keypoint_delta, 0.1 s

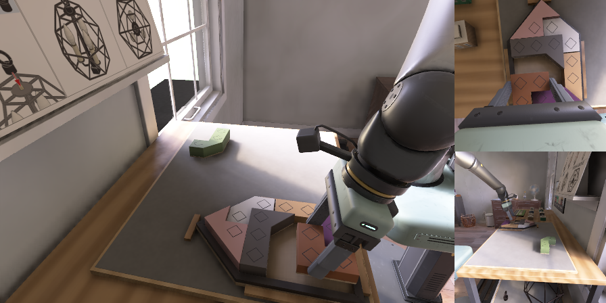R 123 321 260, -32 94 7, 23 1 97, 78. Base. Camera 392, -1 53 85, 100 2 0

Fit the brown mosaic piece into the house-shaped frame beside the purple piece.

R500505501502501506498501492 B500500500
